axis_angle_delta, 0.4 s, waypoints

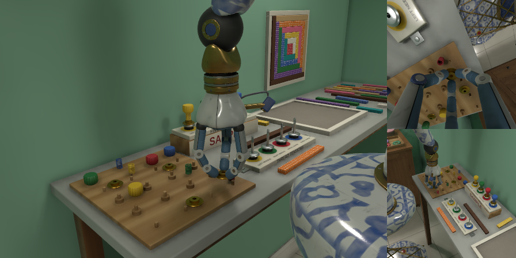R 358 131 49, 0 -1 -100, -66 75 -1, 16, tips 0 -15 146, 15 8 147, -14 8 147. Base. Camera -80 468 314, 80 -51 -32, -54 -84 -4

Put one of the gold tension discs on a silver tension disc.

position: 3.5 -7.1 4.0; rotation: -0.01 0.01 -1.00 31.3; gripper: 0.1; thumb: 0.0 0.8 -0.4; index: -1.2 -0.7 -0.6; middle: 1.1 -0.6 -0.6
base: 0.0 0.0 0.0
